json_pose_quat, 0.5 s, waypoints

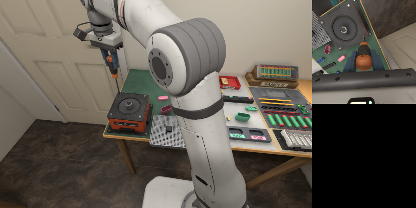R 472 406 266, 0 0 -100, 34 94 0, 31. Base. Head 8 48. Camera 1 161 580, 66 9 -74, 14 -99 0
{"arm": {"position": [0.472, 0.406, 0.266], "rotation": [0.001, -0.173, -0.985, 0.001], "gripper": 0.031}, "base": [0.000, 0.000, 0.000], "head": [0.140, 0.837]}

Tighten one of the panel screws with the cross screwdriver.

{"arm": {"position": [0.472, 0.405, 0.266], "rotation": [0.000, -0.373, -0.928, 0.000], "gripper": 0.022}}
